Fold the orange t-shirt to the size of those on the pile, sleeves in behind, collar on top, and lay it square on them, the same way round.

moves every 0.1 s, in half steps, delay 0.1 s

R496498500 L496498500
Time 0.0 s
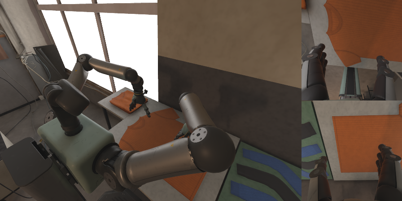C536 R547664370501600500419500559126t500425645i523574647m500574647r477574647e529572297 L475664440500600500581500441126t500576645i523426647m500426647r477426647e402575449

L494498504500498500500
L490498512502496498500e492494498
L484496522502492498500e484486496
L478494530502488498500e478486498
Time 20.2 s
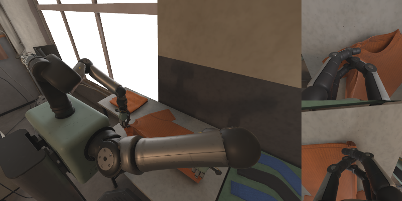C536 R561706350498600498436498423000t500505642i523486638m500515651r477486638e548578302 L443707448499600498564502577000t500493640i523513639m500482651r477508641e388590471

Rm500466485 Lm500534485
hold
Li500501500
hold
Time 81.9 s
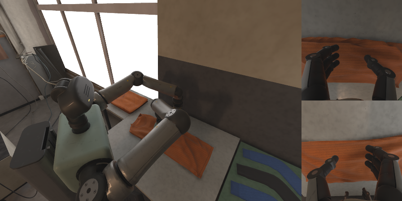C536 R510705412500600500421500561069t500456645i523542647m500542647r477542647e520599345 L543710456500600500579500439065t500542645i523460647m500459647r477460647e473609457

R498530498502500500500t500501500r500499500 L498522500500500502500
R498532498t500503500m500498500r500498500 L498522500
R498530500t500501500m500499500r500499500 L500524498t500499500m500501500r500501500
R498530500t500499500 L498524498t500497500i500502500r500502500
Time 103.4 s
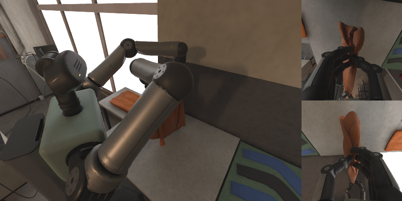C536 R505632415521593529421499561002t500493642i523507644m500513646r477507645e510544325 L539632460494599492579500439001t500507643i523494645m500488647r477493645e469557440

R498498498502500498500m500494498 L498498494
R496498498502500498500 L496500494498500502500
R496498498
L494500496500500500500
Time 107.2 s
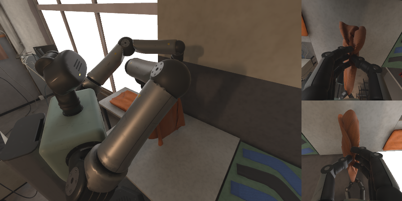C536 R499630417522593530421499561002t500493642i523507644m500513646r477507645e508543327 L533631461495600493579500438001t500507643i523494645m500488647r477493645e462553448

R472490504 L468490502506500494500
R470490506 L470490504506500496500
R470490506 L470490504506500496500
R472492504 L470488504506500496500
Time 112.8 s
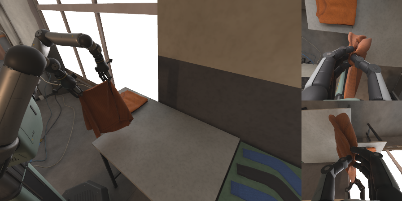C536 R378623443521594528421499561002t500493642i523507644m500513646r477507645e397539358 L411624487509599511579500439001t500506643i523497645m500487647r477496644e331547485

B470554499
B472550499
B474545500
B479537500
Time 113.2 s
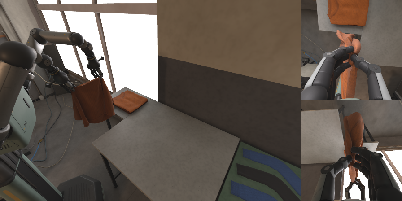C536 R359623458520594527421499561002t500493642i523507644m500513646r477507645e378539373 L392624502509599511579500438001t500506643i523497645m500487647r477496644e312547499

B483529500
B490518500
B496508500
B501506500
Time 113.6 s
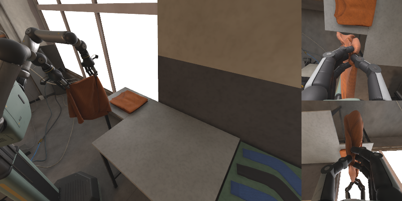C536 R350623464521594527421499561002t500493642i523507644m500513646r477507645e370539378 L384624508509599511579500438001t500506643i523497645m500487647r477496644e305546505

B503513500
B505523499
B506533499
B507542500
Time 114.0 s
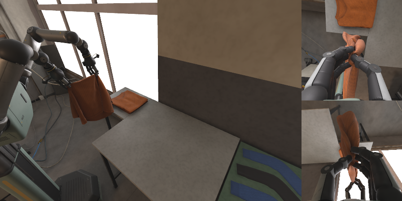C536 R350623472520594528421499561002t500493642i523507644m500513646r477507645e367539388 L383623515509599512579501438001t500506643i523497645m500487647r477496644e302547515

B508549500
B510553500
B511556500
B511556500
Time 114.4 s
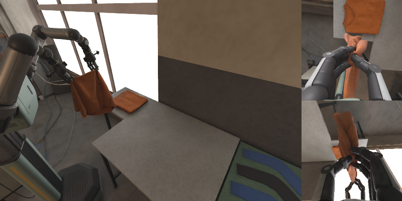C536 R343623496520594528421499561002t500493642i523507644m500513646r477507645e362539411 L377624539509599511579500438001t500506643i523497645m500487647r477496644e297547537

B511556499
B510554499
B509550500
B508544500
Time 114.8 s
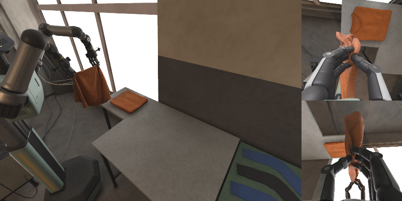C536 R338623519520594527421499561002t500493642i523507644m500513646r477507645e357539433 L372624563509599511579500438001t500506643i523497645m500487647r477496644e292547560

B507537500
B505528500
B504517500
B502508500
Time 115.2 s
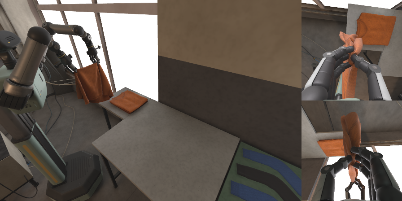C536 R335623532521594527421499561002t500493642i523507644m500513646r477507645e354539446 L369624575509599511579500438001t500506643i523497645m500487647r477496644e289546573

hold
hold
hold
hold
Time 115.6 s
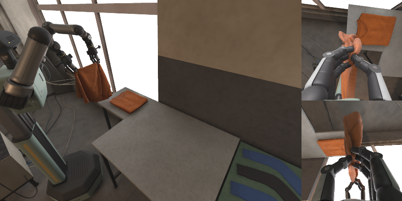C536 R336623531520594528421499561002t500493642i523507644m500513646r477507645e354539446 L369624574509599512578500438001t500506643i523497645m500487647r477496644e289547574

hold
hold
hold
hold
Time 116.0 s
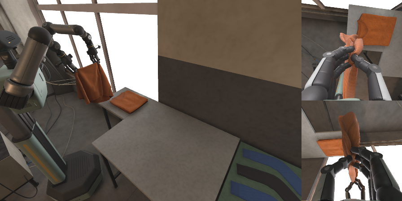C536 R335623532520594527421499561002t500493642i523507644m500513646r477507645e354539447 L369624576509599511579500438001t500506643i523497645m500487647r477496644e289547574

hold
hold
hold
hold
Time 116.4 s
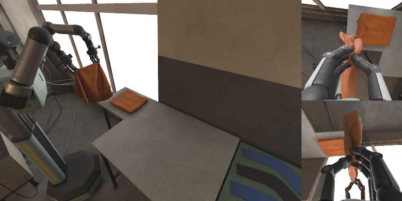C536 R335623532520594528421499561002t500493642i523507644m500513646r477507645e354539447 L369624575509599511579500438001t500506643i523497645m500487647r477496644e289547574

hold
hold
hold
L498498496
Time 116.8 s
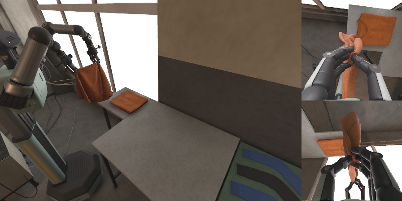C536 R335623532520594528421499561002t500493642i523507644m500513646r477507645e354539447 L369624575509599511579500438001t500506643i523497645m500487647r477496644e289547574

hold
hold
hold
hold
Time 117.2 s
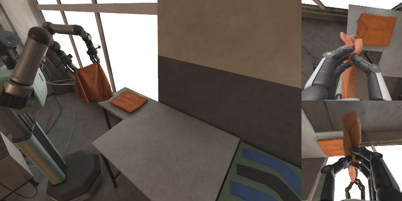C536 R335623532520594528421499561002t500493642i523507644m500513646r477507645e354539447 L369624575509599511579500438001t500506643i523497645m500487647r477496644e289547574

hold
hold
hold
hold
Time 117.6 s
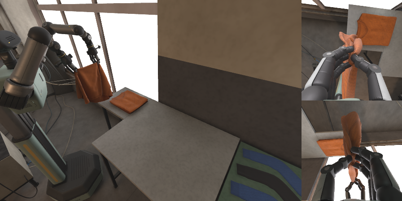C536 R335623532520594528421499561002t500493642i523507644m500513646r477507645e354539447 L369624575509599511579500438001t500506643i523497645m500487647r477496644e289547574

hold
hold
hold
hold
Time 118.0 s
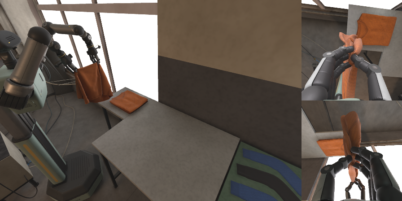C536 R335623532520594528421499561002t500493642i523507644m500513646r477507645e354539447 L369624575509599511579500438001t500506643i523497645m500487647r477496644e289547574

hold
hold
hold
hold
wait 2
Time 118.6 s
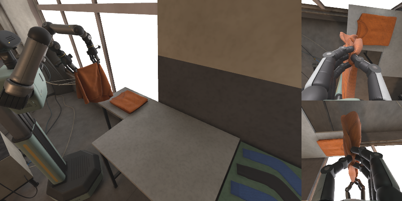C536 R335623532520594528421499561002t500493642i523507644m500513646r477507645e354539447 L369624575509599511579500438001t500506643i523497645m500487647r477496644e289547574

hold
hold
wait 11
R502496494 L502494494
R506494490 L506492490
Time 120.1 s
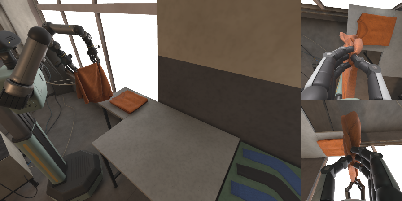C536 R335623532520594528421499561002t500493642i523507644m500513646r477507645e354539446 L369624575509599511579500438001t500506643i523497645m500487647r477496644e289547574

R510492486 L510490486
R514488482 L514488482
R518486478 L518486478
R520484478 L520484476e520484474
